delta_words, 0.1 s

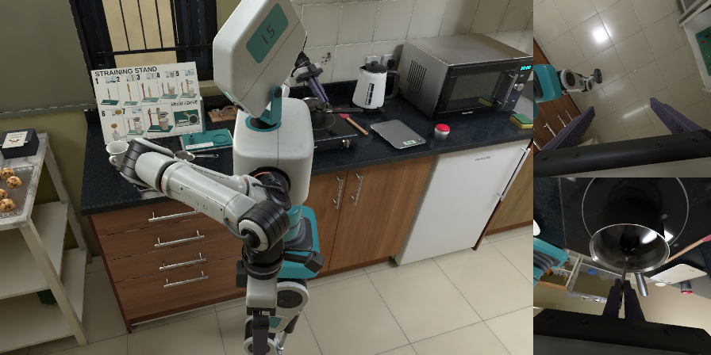R 273 774 1542, 50 61 -62, 77 2 64, 9. L 9 678 417, 0 100 0, -2 0 -100, 128. Base. Camera 1850, 2 62 79, 100 -3 0

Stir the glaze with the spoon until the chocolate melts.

R right 0 close 9 B500500500
